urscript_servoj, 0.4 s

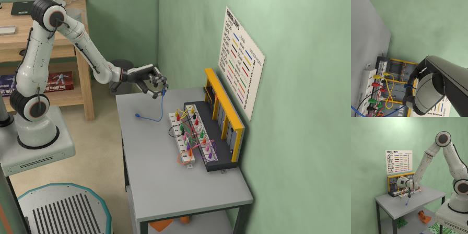R joints -20 19 135 69 -71 -67, 646 -14 976, 47 -79 -39, 88 42 20, 0, tips 25 52 154, 27 80 157, 9 64 89, -14 61 79, -31 59 72. Torso joints 510. Base. Camera 19 -1265 2033, 37 66 -65, 89 -45 4
servoj([-0.3414, 0.3266, 2.3531, 1.2050, -1.2403, -1.1687])
rq_move(255)
set_thumb([0.025, 0.052, 0.154])
set_index([0.027, 0.080, 0.157])
set_middle([0.009, 0.064, 0.089])
set_ring([-0.014, 0.061, 0.079])
set_little([-0.031, 0.059, 0.072])
set_torso([0.510])
set_base([0.000, 0.000, 0.0000])

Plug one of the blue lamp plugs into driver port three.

servoj([-0.2035, 0.5013, 2.2101, 1.1901, -1.2395, -1.1578])
set_thumb([0.027, 0.065, 0.148])
set_index([0.028, 0.067, 0.149])
set_ring([-0.015, 0.061, 0.079])
set_little([-0.030, 0.059, 0.072])
